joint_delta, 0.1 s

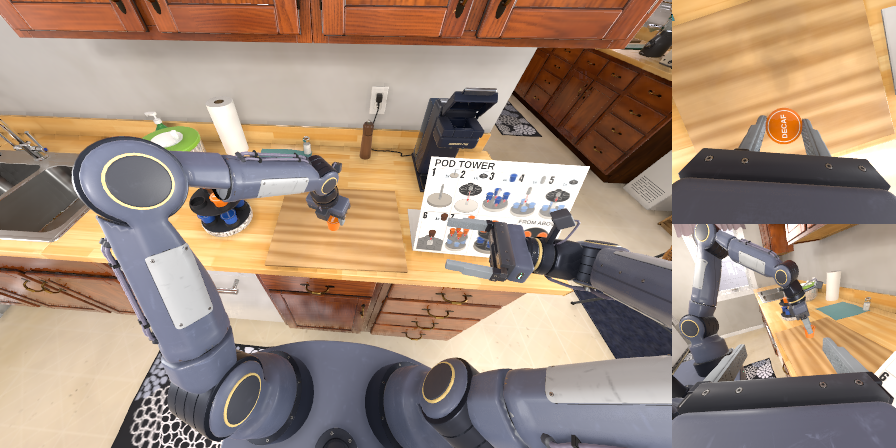R joints 33 0 -6 119 54 92 52, 332 -218 1163, 26 95 -18, 96 -28 -7, 110. L joints -13 32 14 98 -37 47 25, 504 48 1019, 28 -11 -95, -38 -93 0, 49. Torso joints 539. Base. Camera 49 5 1548, 63 5 -77, 8 -100 0

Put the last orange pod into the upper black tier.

R500500500500500499501500 L547441506494537540441498
